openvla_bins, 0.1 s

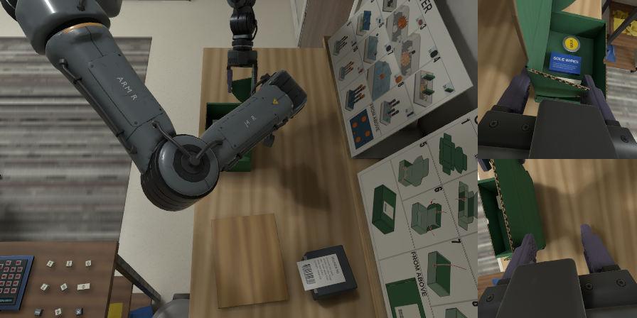R 96 -125 978, 7 4 100, 100 -1 -7, 64. L 10 -230 1163, -1 99 17, -100 -1 -1, 69. Base. Camera 1831, 1 -51 -86

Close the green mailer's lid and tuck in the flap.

127 112 132 120 130 128 174 128 128 128 128 128 128 159 128 128 128
